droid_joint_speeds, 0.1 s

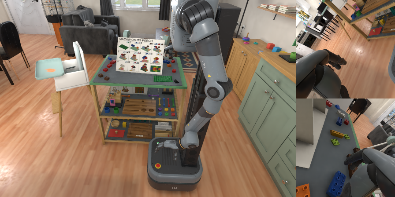R joints -37 19 52 84 67 -50 -45, 74 -687 871, -1 0 -100, 87 -50 0, 91, tips 17 -7 124, 28 100 125, 6 101 125, -13 40 67. L joints -28 24 -46 55 42 30 -40, 112 261 616, 20 14 -97, -85 52 -9, 96, tips 17 13 122, 29 -106 123, 6 -107 125, -18 -107 121. Torso joints 851. Base. Camera 226 925 1520, 2 -81 -59, -100 -3 2

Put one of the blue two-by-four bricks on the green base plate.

[0.09, 0.11, -0.03, -0.19, 0.08, 0.00, -0.14, 0.05, 0.000, 0.000, 0.000, 0.000, 0.000, 0.000, 0.000, 0.000, 0.000, 0.000, 0.000, 0.000, 0.00, 0.00, 0.00, 0.00, 0.00, 0.00, -0.01, 0.00, 0.000, 0.000, 0.000, 0.000, 0.000, 0.000, 0.000, 0.000, 0.000, 0.000, 0.000, 0.000, 0.000, 0.000, 0.000, 0.00]
